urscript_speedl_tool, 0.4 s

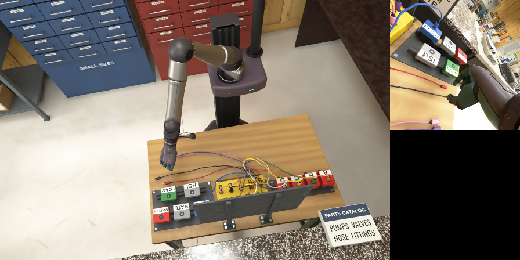R -267 1265 546, -20 98 1, -11 -1 -99, 14, tips 15 26 124, 15 68 125, 6 43 74, -10 40 66, -21 39 60. Base. Camera 1408, -10 86 50, 99 12 0

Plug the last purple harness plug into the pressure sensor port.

speedl(in_tool([-0.053, -0.172, 0.151, -0.21, -0.77, -0.47]), a=5)
rq_move(217)
set_thumb([0.000, 0.000, 0.000])
set_index([0.000, 0.000, 0.000])
set_middle([0.000, 0.000, 0.000])
set_ring([0.000, 0.000, 0.000])
set_little([0.000, 0.000, 0.000])
set_base([0.000, 0.000, 0.000])
